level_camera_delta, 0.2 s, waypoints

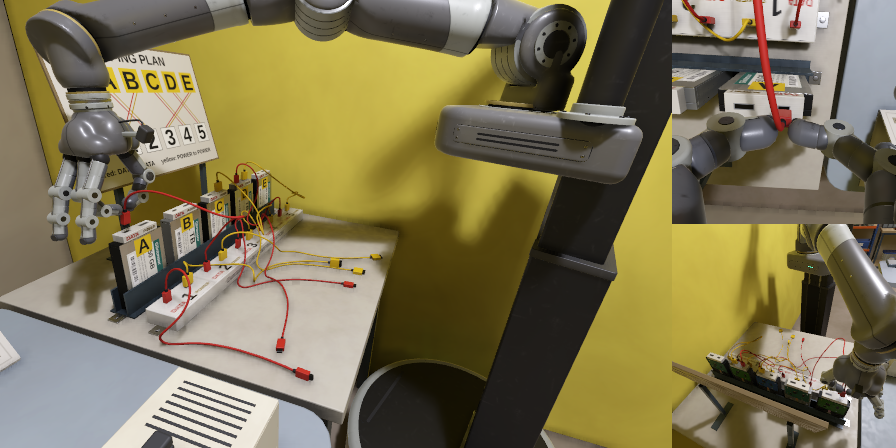R -375 245 573, 11 99 -1, -28 2 -96, 7, tips 0 -17 159, 30 95 176, 0 13 160, -30 96 176. Base. Camera 454, 3 39 92, 100 -8 0

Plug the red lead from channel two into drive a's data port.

R500505499502501500493t500512492i500500500m500481488r500500500 B500500500
